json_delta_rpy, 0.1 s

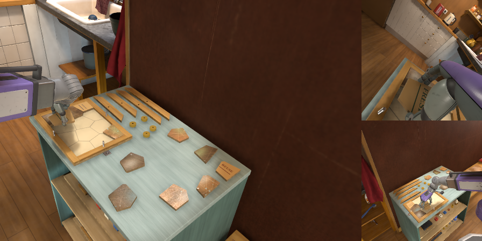R 426 408 64, -1 10 -99, -17 98 10, 65, tips 15 3 122, 24 80 123, 6 86 122, -8 30 71, -17 31 64. Base. Camera 339 -550 719, 46 67 -58, 86 -50 10

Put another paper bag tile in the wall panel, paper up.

{"arm": {"position": {"x": -0.2, "y": -0.8, "z": -12.7}, "rotation": {"roll": 0.0, "pitch": 0.5, "yaw": 0.5}, "grip": 0.54}}
